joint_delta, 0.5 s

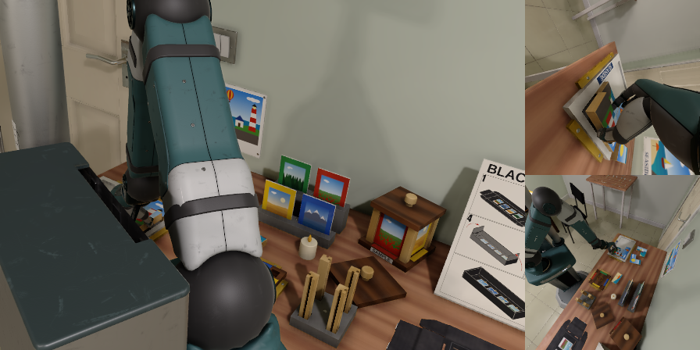R joints -77 38 123 -29 -46, 195 522 41, 49 20 -85, -37 93 1, 27, tips 14 17 124, 15 74 126, 6 45 63. Torso joints 618. Base. Camera -171 -317 664, 57 67 -48, 80 -60 11

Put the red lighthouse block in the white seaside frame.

R502518498459497485t501514498i501487498m500500500 B500500500
